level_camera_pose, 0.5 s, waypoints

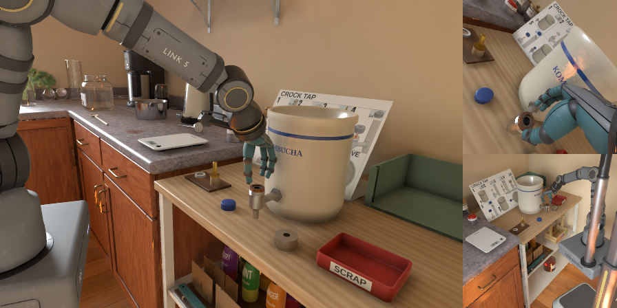R 64 224 600, 0 100 -1, 66 0 75, 44, tips 13 11 105, 20 67 105, 5 68 106. Base. Camera 1203, 1 28 96, 100 -3 0
R516556400500600499566500575044t500500500i500500500m500500500 B500500500

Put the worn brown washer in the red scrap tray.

R516562400500600500566500575044t500501500
